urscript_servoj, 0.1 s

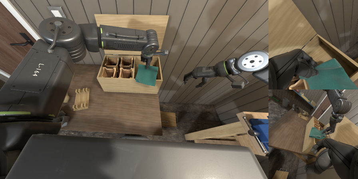R joints 99 86 -98 121 111 -58 -35, 408 -279 242, 0 0 -100, 43 90 0, 42, tips 13 12 104, 20 66 105, 6 67 105, -8 34 55, -18 33 50. L joints 100 7 -106 82 77 -70 78, 554 -59 214, -20 0 -98, -98 2 20, 0, tips 11 -29 106, 21 -40 105, 7 -43 106, -8 -36 47, -18 -35 42. Torso joints 759. Base. Head 3 57. Camera 123 1 615, 54 3 -84, 5 -100 0
servoj([1.7193, 1.5015, -1.7181, 2.1198, 1.9299, -1.0121, -0.6116]) # right
rq_move(121) # right
set_thumb([0.013, 0.012, 0.104]) # right
set_index([0.020, 0.066, 0.105]) # right
set_middle([0.006, 0.067, 0.105]) # right
set_ring([-0.008, 0.034, 0.055]) # right
set_little([-0.018, 0.033, 0.050]) # right
servoj([1.7526, 0.1207, -1.8525, 1.4260, 1.3395, -1.2174, 1.3658]) # left
rq_move(255) # left
set_thumb([0.011, -0.029, 0.106]) # left
set_index([0.021, -0.040, 0.105]) # left
set_middle([0.007, -0.043, 0.106]) # left
set_ring([-0.008, -0.036, 0.047]) # left
set_little([-0.018, -0.035, 0.042]) # left
set_torso([0.759])
set_base([0.000, 0.000, 0.0000])
set_head([0.0513, 1.0017])

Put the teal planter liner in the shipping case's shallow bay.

rq_move(122) # right
set_thumb([0.013, 0.011, 0.105]) # right
set_index([0.020, 0.066, 0.106]) # right
set_middle([0.005, 0.067, 0.105]) # right
servoj([1.7114, 0.0803, -1.8547, 1.2930, 1.3467, -1.2076, 1.3200]) # left
set_thumb([0.015, -0.056, 0.095]) # left
set_index([0.016, -0.029, 0.099]) # left
set_middle([0.004, -0.031, 0.099]) # left
set_little([-0.018, -0.034, 0.043]) # left
